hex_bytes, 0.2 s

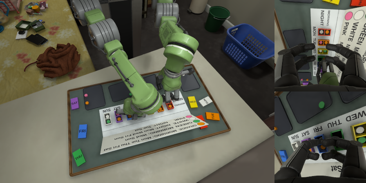R -36 629 250, -27 94 22, 96 29 -4, 0, tips 0 1 146, 18 11 108, -18 11 109, -18 -11 109. L 121 541 299, 0 100 1, 27 1 -96, 25, tips 18 21 130, 18 -20 131, -18 -20 131, -18 20 130. Base. Camera 666, 0 87 49, 100 0 0

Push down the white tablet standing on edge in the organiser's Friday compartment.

80E7DE80F800800800FFF800800800800800800800800800800800800800800800800800800CCA800800800800800800800800800800800800800800800
